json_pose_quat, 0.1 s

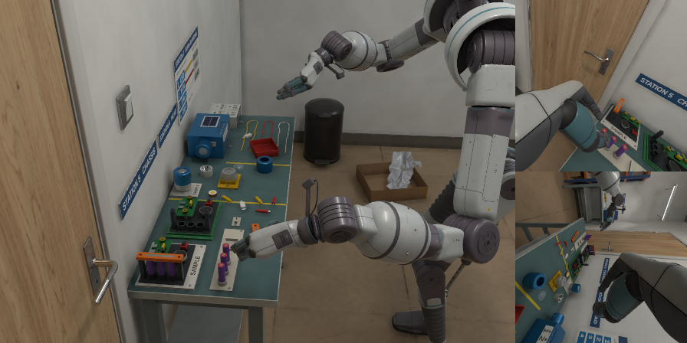R 609 -82 1073, 85 6 -53, 0 100 10, 12, tips 21 35 153, 23 81 154, 9 54 92. L 651 585 963, 55 -57 -61, -70 -72 4, 18, tips 21 -31 154, 23 -84 155, 9 -54 92. Base. Camera 504 1614 1807, 10 -85 -52, -99 -11 -1
{"right": {"position": [0.609, -0.082, 1.073], "rotation": [0.482, 0.022, 0.875, 0.044], "gripper": 0.012, "thumb": [0.021, 0.035, 0.153], "index": [0.023, 0.081, 0.154], "middle": [0.009, 0.054, 0.092]}, "left": {"position": [0.651, 0.585, 0.963], "rotation": [0.181, 0.835, -0.331, 0.400], "gripper": 0.018, "thumb": [0.021, -0.031, 0.154], "index": [0.023, -0.084, 0.155], "middle": [0.009, -0.054, 0.092]}, "base": [0.000, 0.000, 0.000]}

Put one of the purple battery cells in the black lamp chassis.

{"right": {"position": [0.610, -0.082, 1.073], "thumb": [0.021, 0.036, 0.153]}, "left": {"position": [0.666, 0.588, 0.941], "gripper": 0.017, "thumb": [0.022, -0.032, 0.153]}}
